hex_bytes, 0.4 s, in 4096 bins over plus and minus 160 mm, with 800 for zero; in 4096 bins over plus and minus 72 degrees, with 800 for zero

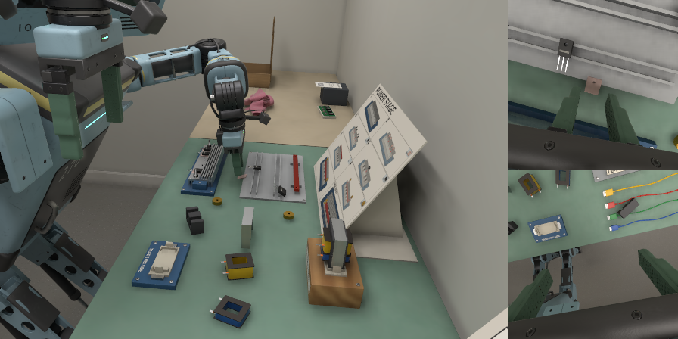R -183 179 463, 0 100 0, -7 0 -100, 110. L -21 486 1011, 14 98 10, -5 11 -99, 32. Base. Camera 523, 2 44 90, 100 -5 0

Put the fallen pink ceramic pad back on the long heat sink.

80080080080080080000080F7E784A7AB867803BB6800800800
